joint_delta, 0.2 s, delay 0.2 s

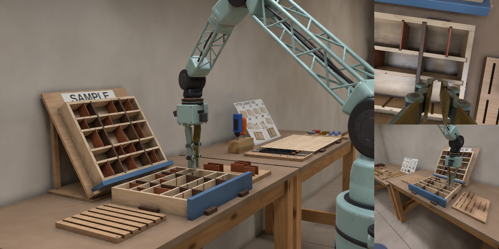R joints 24 48 85 1 47 -26, 836 -357 103, -1 1 -100, 2 -100 -2, 16. Torso joints 149. Camera -177 1108 477, 58 -81 -12, -82 -58 -2

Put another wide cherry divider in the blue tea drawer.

R549539408492545458500
